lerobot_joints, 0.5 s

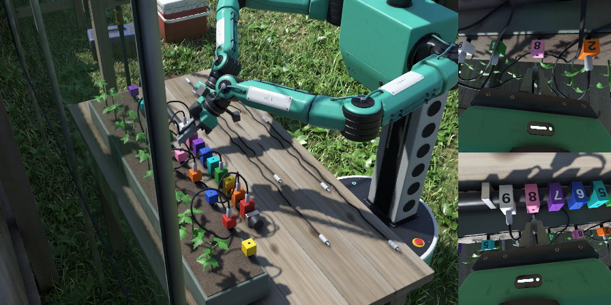R joints 95 43 -109 106 44 -51 73, 707 -178 109, 70 14 -70, -20 98 0, 11. L joints 90 16 -92 75 56 -56 53, 816 -8 186, 68 -21 -70, 30 96 0, 11. Torso joints 585. Base. Camera 1281 1195 1123, -36 -70 -61, -88 47 -1
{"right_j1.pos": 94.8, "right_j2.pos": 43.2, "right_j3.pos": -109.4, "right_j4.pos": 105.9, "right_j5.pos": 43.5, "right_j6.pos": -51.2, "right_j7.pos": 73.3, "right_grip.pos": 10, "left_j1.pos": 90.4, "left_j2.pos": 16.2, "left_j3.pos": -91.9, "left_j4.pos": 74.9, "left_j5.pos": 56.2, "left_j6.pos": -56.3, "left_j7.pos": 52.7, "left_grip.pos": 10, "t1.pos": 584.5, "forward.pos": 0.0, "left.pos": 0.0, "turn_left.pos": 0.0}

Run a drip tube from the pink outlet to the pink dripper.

{"right_j1.pos": 93.6, "right_j2.pos": 42.8, "right_j3.pos": -109.4, "right_j4.pos": 105.0, "right_j5.pos": 42.3, "right_j6.pos": -50.6, "right_j7.pos": 73.7, "right_grip.pos": 0, "left_j1.pos": 89.5, "left_j2.pos": 16.3, "left_j3.pos": -92.5, "left_j4.pos": 74.8, "left_j5.pos": 55.3, "left_j6.pos": -55.4, "left_j7.pos": 53.1, "left_grip.pos": 0, "t1.pos": 592.9, "forward.pos": -0.1, "left.pos": 0.0, "turn_left.pos": 0.0}
